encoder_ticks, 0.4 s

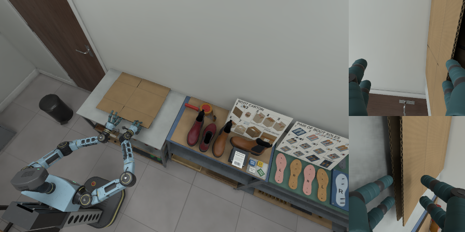R joints 98 51 -100 88 50 -49 59, 706 -286 52, 82 -5 -57, 57 -4 82, 40, tips 19 -28 131, 19 28 131, -19 28 131, -19 -28 131. L joints 64 -6 -69 61 -38 -54 88, 707 -93 105, 99 -10 12, 12 -1 -99, 112, tips 19 65 132, 19 -66 131, -19 -66 131, -19 66 131. Torso joints 534. Base. Camera 207 -786 1482, 42 15 -89, 33 -94 0
3163,2627,913,3048,2623,1492,2716,40,19,-28,131,19,28,131,-19,28,131,-19,-28,131,2779,1982,1257,2743,1619,1430,3046,112,19,65,132,19,-66,131,-19,-66,131,-19,66,131,534,0,0,2048

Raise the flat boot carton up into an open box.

3150,2578,920,2954,2655,1523,2670,40,19,-28,131,19,28,131,-19,28,131,-19,-28,131,2783,1976,1253,2719,1597,1441,3072,112,19,64,132,19,-66,131,-19,-66,131,-19,61,133,534,0,0,2048
